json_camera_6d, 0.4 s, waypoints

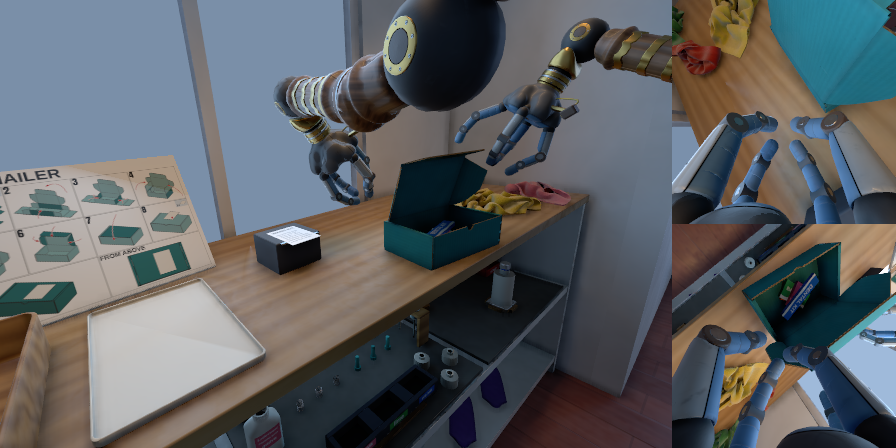R 391 -162 760, -46 78 41, -66 -62 43, 127, tips 0 -47 179, 12 0 179, -1 100 175, -12 0 179. L 63 -85 797, 55 65 53, 63 10 -77, 32, tips 0 26 179, 26 0 179, 0 -26 179, -26 0 178. Base. Camera 305, -6 -95 -30
{"right": {"position": [0.391, -0.162, 0.760], "rotation": [-0.593, 0.073, -0.802, -0.659, -0.617, 0.431], "gripper": 0.127, "thumb": [0.000, -0.047, 0.179], "index": [0.012, 0.000, 0.179], "middle": [-0.001, 0.100, 0.175], "ring": [-0.012, 0.000, 0.179]}, "left": {"position": [0.063, -0.085, 0.797], "rotation": [0.555, -0.753, 0.354, 0.628, 0.099, -0.772], "gripper": 0.032, "thumb": [0.000, 0.026, 0.179], "index": [0.026, 0.000, 0.179], "middle": [0.000, -0.026, 0.179], "ring": [-0.026, 0.000, 0.178]}, "base": [0.000, 0.000, 0.000]}

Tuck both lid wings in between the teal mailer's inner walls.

{"right": {"position": [0.434, -0.132, 0.815], "rotation": [-0.384, -0.025, -0.923, -0.747, -0.579, 0.326], "gripper": 0.127, "thumb": [0.000, -0.046, 0.178], "index": [0.012, 0.000, 0.178], "middle": [-0.001, 0.100, 0.175], "ring": [-0.012, 0.000, 0.178]}, "left": {"position": [0.057, -0.100, 0.737], "rotation": [0.588, -0.753, 0.294, 0.582, 0.142, -0.800], "gripper": 0.032, "thumb": [0.000, 0.026, 0.179], "index": [0.025, 0.000, 0.179], "middle": [0.000, -0.026, 0.179], "ring": [-0.026, 0.000, 0.178]}, "base": [0.000, 0.000, 0.000]}
